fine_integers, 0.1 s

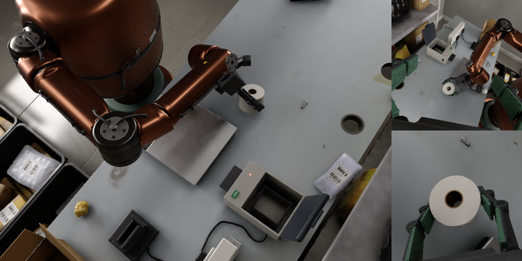R 564 114 829, 43 27 -86, 85 -45 29, 79. L 577 257 1326, 20 -79 -58, -95 -29 6, 138. Camera 861 -358 1877, -33 24 -91, 79 60 -13
56386,11353,82901,25345,16405,8246,7852,57726,25720,132569,19239,-13803,9366,13797

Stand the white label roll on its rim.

56284,11337,83361,21230,19280,6070,6935,57729,25721,132561,19238,-13804,9364,13800
